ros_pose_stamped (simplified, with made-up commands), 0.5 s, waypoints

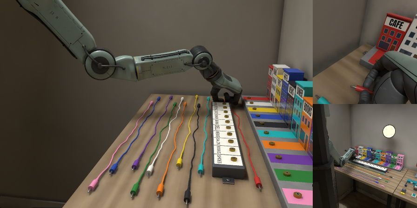R 798 -160 1, 19 34 -92, 90 -44 3, 0, tips 22 42 128, 25 66 130, 8 52 86, -13 48 76. Base. Camera 12 -1022 330, 46 84 -28, 88 -48 -1
pose: {position: {x: 0.7979, y: -0.1602, z: 0.0008}, orientation: {x: -0.829, y: -0.523, z: -0.175, w: 0.092}}
gripper: {position: 0.0000}
thumb: {thumb_x: 0.0223, thumb_y: 0.0417, thumb_z: 0.1278}
index: {index_x: 0.0248, index_y: 0.0662, index_z: 0.1298}
middle: {middle_x: 0.0080, middle_y: 0.0515, middle_z: 0.0862}
ring: {ring_x: -0.0135, ring_y: 0.0483, ring_z: 0.0757}
base: {forward: 0.0000, left: 0.0000, turn_left: 0.000}

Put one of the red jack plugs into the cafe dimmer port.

pose: {position: {x: 0.7765, y: -0.1811, z: 0.0729}, orientation: {x: -0.836, y: -0.547, z: -0.038, w: -0.018}}
gripper: {position: 0.0003}
thumb: {thumb_x: 0.0234, thumb_y: 0.0481, thumb_z: 0.1251}
index: {index_x: 0.0258, index_y: 0.0596, index_z: 0.1270}
middle: {middle_x: 0.0081, middle_y: 0.0518, middle_z: 0.0782}
ring: {ring_x: -0.0135, ring_y: 0.0494, ring_z: 0.0706}
